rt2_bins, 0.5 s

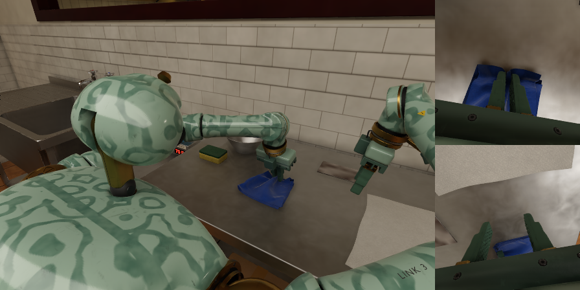R 575 -293 1022, -1 20 -98, -100 -1 1, 50. L 643 -67 918, 30 -4 -95, -10 -100 1, 8. Camera -32 -298 1384, 73 51 -45, 57 -82 -1

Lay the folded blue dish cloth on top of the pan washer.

0 128 128 128 128 128 128 138 122 131 164 128 128 128 241
